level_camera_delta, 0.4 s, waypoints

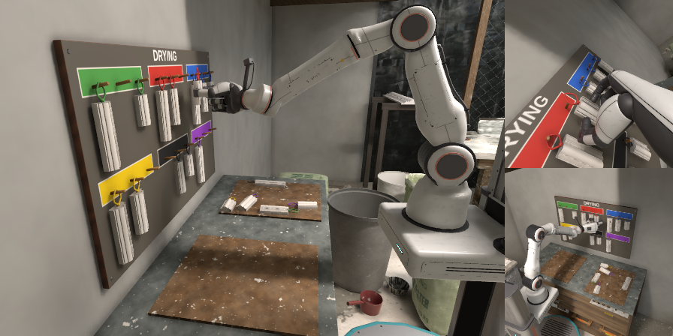R -200 95 1113, -99 1 10, 10 1 99, 25, tips 23 34 154, 24 98 156, 9 64 89, -15 60 80, -31 59 72. Base. Camera 1382, 0 32 95, 100 1 0

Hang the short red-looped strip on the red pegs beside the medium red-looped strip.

R486500504500500500484t501509497i502492497m500500500r500500500l501500500 B500500500
